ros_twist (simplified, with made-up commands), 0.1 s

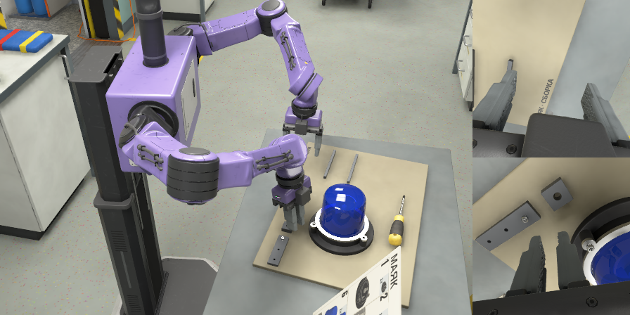R 425 -241 924, 13 -11 -98, 64 77 0, 18. L 440 1 979, 0 0 -100, -98 17 0, 78. Base. Camera 388 -1187 1864, -9 79 -61, 100 9 -3

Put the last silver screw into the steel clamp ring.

right_twist: {linear: {x: -0.056, y: -0.011, z: -0.011}, angular: {x: 0.00, y: -0.01, z: -1.07}}
right_gripper: {position: 0.018}
left_twist: {linear: {x: 0.000, y: 0.000, z: 0.000}, angular: {x: 0.00, y: 0.00, z: 0.00}}
left_gripper: {position: 0.078}
cmd_vel: {linear: {x: 0.000, y: 0.000}, angular: {z: 0.00}}
